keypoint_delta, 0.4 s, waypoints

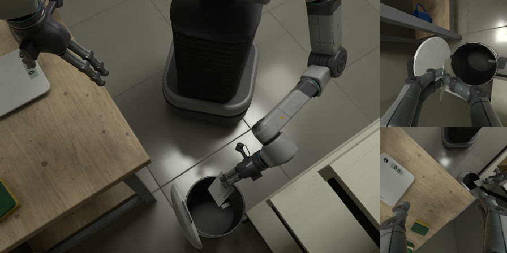R -249 536 325, 0 100 0, 98 0 -20, 126, tips 0 -75 146, 12 74 147, -12 74 147. L 119 1036 194, -59 77 -26, 68 64 35, 0, tips 0 6 143, 12 -4 146, -12 -4 146. Camera 1654, 0 94 35, 100 0 0

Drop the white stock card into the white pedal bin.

R500500500 L509599494513506496512507494t500478488i500524485m500523486
